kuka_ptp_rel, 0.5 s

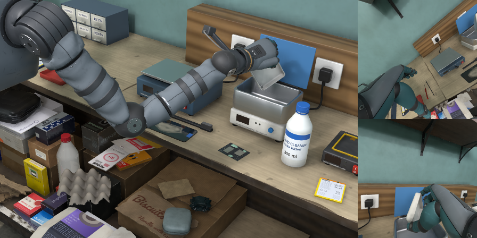R joints 24 23 25 86 41 -44 6, 599 -403 213, 71 26 -65, 67 -52 53, 50, tips 14 2 124, 14 90 125, 6 45 63, -10 43 56, -22 42 51. L joints 116 30 -76 119 85 -102 88, 381 36 367, 0 0 -100, -100 0 0, 96, tips 15 12 123, 21 -106 124, 4 -106 125, -13 -107 122, -28 -104 102. Torso joints 755. Camera -532 -940 746, 70 50 -51, 59 -81 3

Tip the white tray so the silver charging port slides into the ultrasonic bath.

R: PTP_REL {A1 -1.71, A2 -9.12, A3 7.07, A4 -2.71, A5 0.00, A6 13.56, A7 4.59}
R: GRIP(35.3)
